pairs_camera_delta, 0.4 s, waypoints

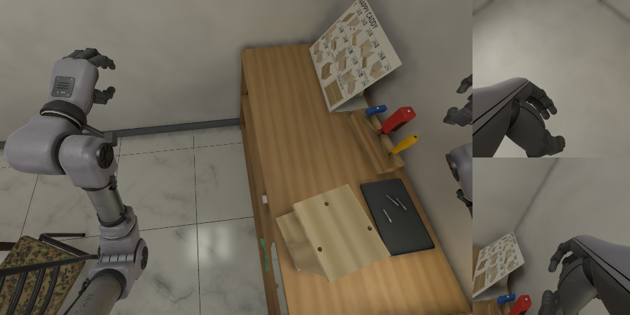R 470 -122 440, 16 -6 98, 46 -88 -13, 18, tips 15 21 109, 23 65 110, 5 44 74, -11 40 66, -27 37 59. L -293 -183 474, -4 -40 91, -9 91 40, 36, tips 15 -21 124, 23 -72 125, 5 -73 125, -13 -72 122, -34 -74 110. Base. Head 0 66. Camera 1570, 0 -41 -91

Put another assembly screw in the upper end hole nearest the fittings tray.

R: position x=+38 y=+69 z=+89 rotation rx=-7.4 ry=-2.4 rz=+19.5 grip=-4 thumb thumb_x=+0 thumb_y=+0 thumb_z=-1 index index_x=+0 index_y=-3 index_z=+0 middle middle_x=+0 middle_y=+0 middle_z=+0 ring ring_x=+0 ring_y=+0 ring_z=+0 little little_x=+0 little_y=+0 little_z=+0 | L: position x=+0 y=+0 z=+0 rotation rx=+0.0 ry=+0.0 rz=-0.1 grip=-1 thumb thumb_x=+0 thumb_y=+0 thumb_z=+0 index index_x=+0 index_y=+0 index_z=+0 middle middle_x=+0 middle_y=-1 middle_z=-1 ring ring_x=+0 ring_y=+0 ring_z=+0 little little_x=+0 little_y=+0 little_z=+0 | base forward=+0 left=+0 turn_left=+0.0
